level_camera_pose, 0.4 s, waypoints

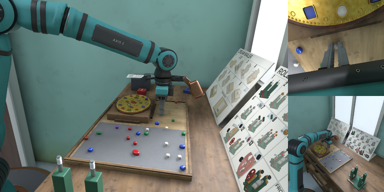R 80 357 774, 0 100 0, 17 0 98, 10. Camera 389, 1 35 94, 100 -1 0
R520589444500600500517500598010

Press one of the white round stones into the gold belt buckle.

R518582445500600500517500599000
